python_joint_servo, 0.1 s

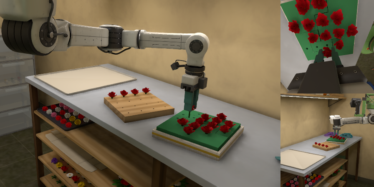R joints -23 81 87 84 -81 -93 18, 819 -190 103, 0 0 -100, -98 -19 0, 28. Torso joints 333. Base. Camera 9 -755 484, 66 68 -33, 73 -69 4
arm.servo_j([-0.404, 1.419, 1.513, 1.471, -1.413, -1.617, 0.319])
arm.gripper.move(0.028)
torso.move(0.333)
base.move(0.000, 0.000, 0.000)

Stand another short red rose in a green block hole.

arm.servo_j([-0.404, 1.415, 1.515, 1.470, -1.410, -1.614, 0.321])
arm.gripper.move(0.027)
